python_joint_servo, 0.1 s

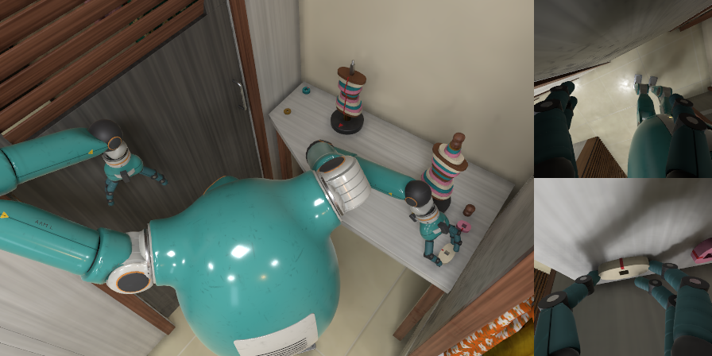R joints 59 13 137 135 -46 -63 -78, -96 -541 20, -52 -31 -80, 40 -91 10, 56, tips 0 -40 145, 12 42 147, -12 24 144. L joints -6 140 33 137 -53 66 -29, 266 246 277, 6 8 -100, 6 -100 -8, 126, tips 0 75 145, 12 -74 147, -12 -74 147. Torso joints 485. Base. Camera -395 -12 1113, 56 -8 -82, -30 -95 -10
right.servo_j([1.028, 0.219, 2.390, 2.364, -0.797, -1.105, -1.369])
right.gripper.move(0.056)
right.move_thumb(0.000, -0.040, 0.145)
right.move_index(0.012, 0.042, 0.147)
right.move_middle(-0.012, 0.024, 0.144)
left.servo_j([-0.107, 2.438, 0.571, 2.389, -0.917, 1.145, -0.502])
left.gripper.move(0.126)
left.move_thumb(0.000, 0.075, 0.145)
left.move_index(0.012, -0.074, 0.147)
left.move_middle(-0.012, -0.074, 0.147)
torso.move(0.485)
base.move(0.000, 0.000, 0.000)

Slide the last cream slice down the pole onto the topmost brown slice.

right.servo_j([1.029, 0.205, 2.318, 2.380, -0.901, -1.143, -1.366])
right.gripper.move(0.038)
right.move_thumb(0.000, -0.022, 0.142)
right.move_index(0.012, 0.019, 0.143)
right.move_middle(-0.012, 0.019, 0.143)
left.servo_j([-0.109, 2.438, 0.570, 2.389, -0.919, 1.144, -0.503])
